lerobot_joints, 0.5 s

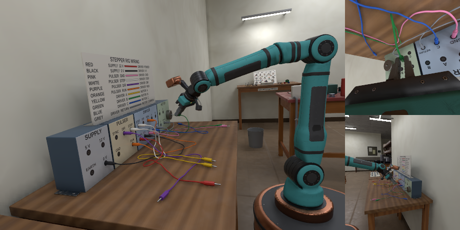R joints -33 -9 114 -39 45 59, 627 251 114, 69 -8 -72, 10 99 -2, 11. Camera 3 1161 310, 58 -80 -18, -81 -57 -9
{"j1.pos": -33.2, "j2.pos": -9.3, "j3.pos": 114.4, "j4.pos": -39.1, "j5.pos": 45.3, "j6.pos": 59.4, "grip.pos": 10}

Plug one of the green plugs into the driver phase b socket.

{"j1.pos": -29.5, "j2.pos": -5.3, "j3.pos": 111.1, "j4.pos": -18.9, "j5.pos": 28.9, "j6.pos": 24.9, "grip.pos": 0}
